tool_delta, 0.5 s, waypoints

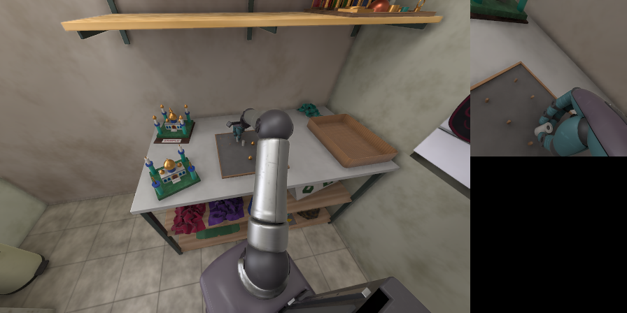R 16 608 777, 0 100 0, -38 0 92, 9, tips 15 33 124, 24 57 125, 6 57 125, -10 40 64, -21 39 58. Base. Camera 1466, 0 71 71, 100 0 0

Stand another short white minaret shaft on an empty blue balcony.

R547465460499499499491t501509497i499496499m500496498r500500496l501500496 B500501500
